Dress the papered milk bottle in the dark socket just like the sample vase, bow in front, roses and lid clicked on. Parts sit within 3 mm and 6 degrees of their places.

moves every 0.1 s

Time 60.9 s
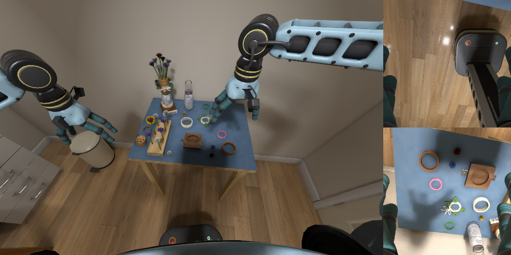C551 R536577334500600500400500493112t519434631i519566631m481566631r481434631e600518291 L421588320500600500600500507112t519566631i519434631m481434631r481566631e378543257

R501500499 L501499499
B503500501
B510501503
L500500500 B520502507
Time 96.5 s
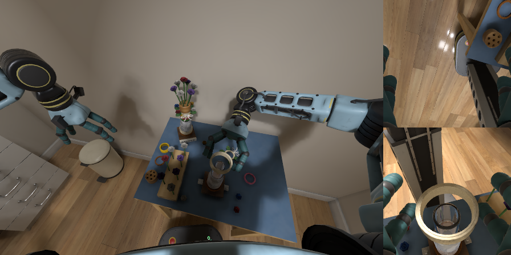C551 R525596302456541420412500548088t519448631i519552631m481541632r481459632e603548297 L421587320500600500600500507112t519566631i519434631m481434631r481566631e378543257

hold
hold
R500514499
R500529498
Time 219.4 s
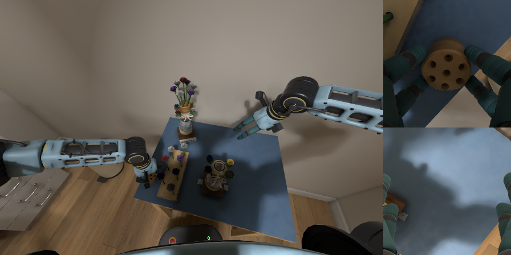C551 R562602339490595529594500533112t518435631i519565631m481564631r481435631e622538271 L457649310500600500405500468035t519524632i519473632m481473632r481527632e394561281

Lt500490497i500515496m500515496r500485496
Lt500482493i500528489m500528489r500472489
Lt500476489i500536483m500536483r500464483
Lt499478491r500465484
Li500534484m500535484
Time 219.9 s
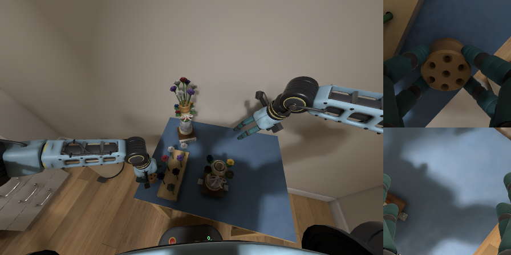C551 R562602339490595529594500533112t518435631i519565631m481564631r481435631e622538271 L457649310500600500405500468029t519521630i519476631m481475631r481524630e394561281

hold
hold
L498486501500501500500
L495472503500502500500
L488458507500506501500
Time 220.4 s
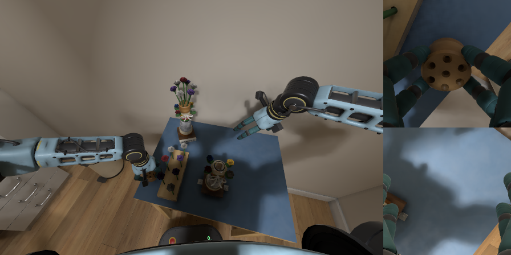C551 R562602339490595529594500533112t518435631i519565631m481564631r481435631e622538271 L456643311500600500405500469029t519521630i519476631m481475631r481524630e393559280

L483451511500509501500
L488447512500512500500
L498445510500513500500e496476498
L513444505499514500500e504475508
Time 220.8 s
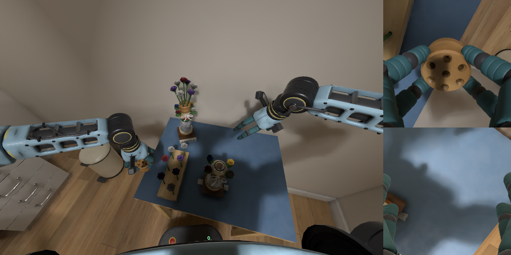C551 R562602339490595529594500533112t518435631i519565631m481564631r481435631e623538271 L453624315500600501401500483029t519521630i519476631m481475631r481524630e389551277

L525443500499514501500
L533442498500514501500
L535442497500514501500
L535441497500514500500
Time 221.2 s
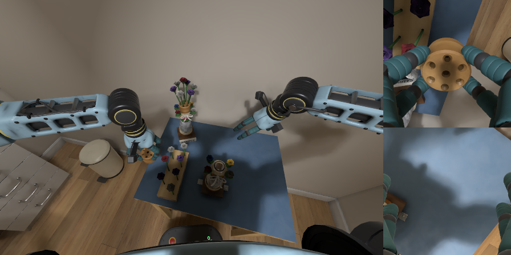C551 R562602339490595529594500533112t518435631i519565631m481564631r481435631e622538271 L464604314499600501400499500029t519521630i519476631m481475631r481524630e394543283

L535441496499514500500e525475519
L535442496499514499500e527472517
L536442496500514500500
L536444497500514500500
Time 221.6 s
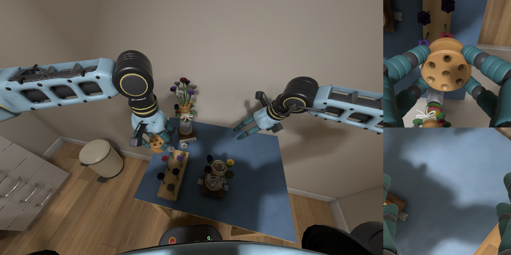C551 R562602339490595529594500533112t518435631i519565631m481564631r481435631e622538271 L477583314499600500402499517029t519521630i519476631m481475631r481524630e403533289

L537449496500514500500
L539465494499514499500
L542482491500514499500
L546505489500514499500e540498516
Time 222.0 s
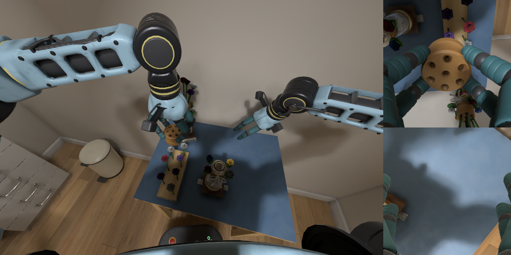C551 R562602339490595529594500533112t518435631i519565631m481564631r481435631e622538271 L491572312499600500406499534029t519521630i519476631m481475631r481524630e415527294

L549522487500514500500e542503516
L551534485500514500500
L551538484500514499500
L551540484501514499500
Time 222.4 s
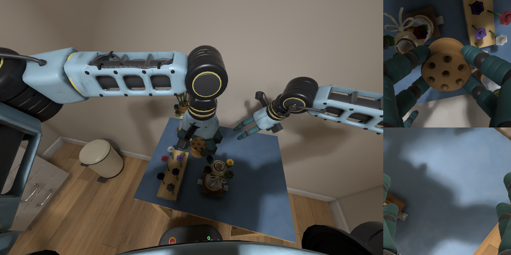C551 R561602339490595529594500533112t518435631i519565631m481564631r481435631e622538271 L509583307499600500413499550029t519521630i519476631m481475631r481524630e431529300

L550539484501514499500
L543534486501512499500
L533526489500509498500e532511501
L519516493500505498500e518506500
